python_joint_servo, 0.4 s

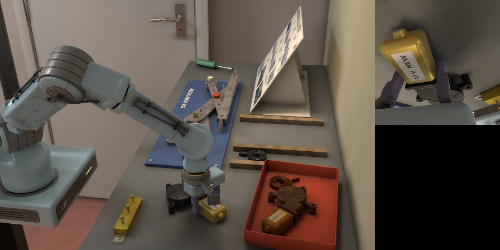R joints 38 50 44 101 -61 56 -126, 579 -87 10, 1 0 -100, -66 -75 0, 55. Torso joints 571. Base. Camera 768 -1007 727, -19 87 -46, 98 20 -4
arm.servo_j([0.670, 0.881, 0.772, 1.764, -1.071, 0.980, -2.194])
arm.gripper.move(0.055)
torso.move(0.571)
base.move(0.000, 0.000, 0.000)

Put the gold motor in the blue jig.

arm.servo_j([0.659, 0.885, 0.770, 1.755, -1.072, 0.982, -2.189])
